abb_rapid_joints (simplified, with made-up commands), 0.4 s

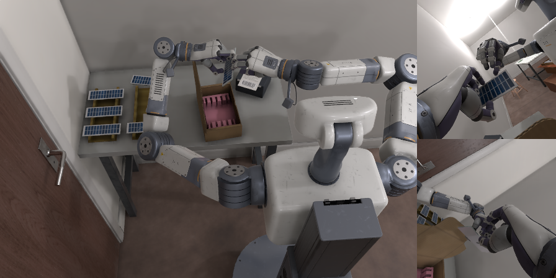R joints 101 21 -76 118 37 -40 48, 444 178 1143, 53 58 -62, 5 71 70, 20, tips 15 30 124, 23 65 125, 6 64 125, -10 40 66, -22 39 60. L joints 61 46 -24 84 142 -88 -52, 493 203 1100, -12 -73 -67, 11 66 -74, 28, tips 17 -18 108, 16 -76 108, 6 -45 63, -11 -43 56, -22 -42 51. Torso joints 566. Base. Camera -432 289 2049, 56 0 -83, -5 -100 -4
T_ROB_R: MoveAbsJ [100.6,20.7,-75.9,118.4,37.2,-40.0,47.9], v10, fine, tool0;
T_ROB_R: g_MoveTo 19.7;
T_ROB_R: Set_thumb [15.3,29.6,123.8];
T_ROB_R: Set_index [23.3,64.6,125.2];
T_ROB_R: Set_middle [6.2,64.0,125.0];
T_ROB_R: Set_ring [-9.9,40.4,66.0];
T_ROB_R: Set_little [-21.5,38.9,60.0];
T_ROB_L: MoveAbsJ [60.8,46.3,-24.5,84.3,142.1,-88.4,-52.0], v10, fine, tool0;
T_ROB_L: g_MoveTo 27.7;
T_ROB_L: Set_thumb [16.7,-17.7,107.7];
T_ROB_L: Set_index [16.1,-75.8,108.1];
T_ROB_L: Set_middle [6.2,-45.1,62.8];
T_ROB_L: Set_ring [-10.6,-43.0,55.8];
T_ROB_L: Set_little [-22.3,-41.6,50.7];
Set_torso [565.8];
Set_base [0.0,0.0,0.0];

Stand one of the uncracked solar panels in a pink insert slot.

T_ROB_R: MoveAbsJ [99.0,18.0,-77.4,115.9,35.6,-40.2,47.6], v80, fine, tool0;
T_ROB_R: g_MoveTo 7.3;
T_ROB_R: Set_thumb [15.8,35.4,122.7];
T_ROB_R: Set_index [23.3,62.1,124.7];
T_ROB_R: Set_middle [6.2,61.0,124.4];
T_ROB_R: Set_ring [-9.9,40.4,65.0];
T_ROB_R: Set_little [-20.6,39.0,59.1];
T_ROB_L: MoveAbsJ [60.8,46.4,-24.4,84.4,142.1,-88.3,-51.9], v10, fine, tool0;
T_ROB_L: g_MoveTo 12.7;
T_ROB_L: Set_thumb [16.9,-29.6,103.5];
T_ROB_L: Set_index [18.1,-61.9,102.8];
T_ROB_L: Set_middle [6.2,-45.1,62.7];
T_ROB_L: Set_ring [-10.8,-43.2,55.6];
T_ROB_L: Set_little [-21.9,-41.6,50.6];
Set_base [-0.1,0.0,0.0];
